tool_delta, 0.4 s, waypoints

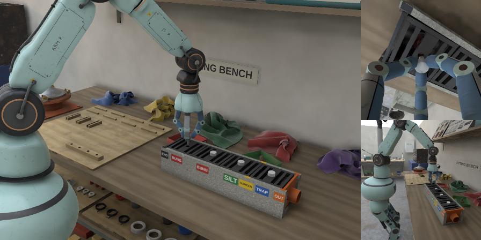R 35 487 1076, 0 100 -1, 80 -1 -59, 14, tips 0 -14 146, 14 8 146, -13 8 146. Base. Camera 616, 1 37 93, 100 -2 0

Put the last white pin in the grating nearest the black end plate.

R498500524498501500486t500515492i482489488m518491488 B500500500
